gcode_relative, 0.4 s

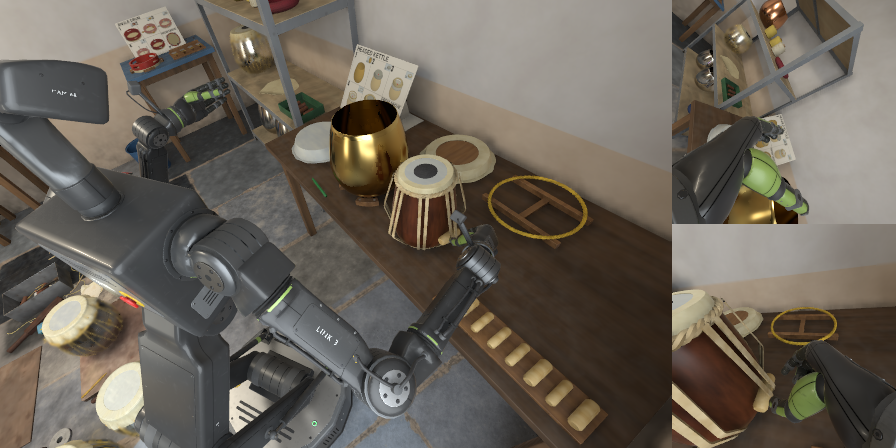R 448 -527 127, 44 54 -72, 77 -64 -1, 22, tips 15 21 124, 15 73 126, 7 44 74, -10 40 66, -21 39 59. L 491 159 490, 65 -75 11, -76 -63 17, 96, tips 15 12 123, 21 -106 124, 4 -106 125, -13 -107 122, -28 -104 102. Base. Camera -114 -544 821, 54 40 -74, 41 -89 -17

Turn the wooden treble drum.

T1 G91 G1 X9.3 Y15.4 Z-4.8 A0.0 B0.0 C0.0 S21.5
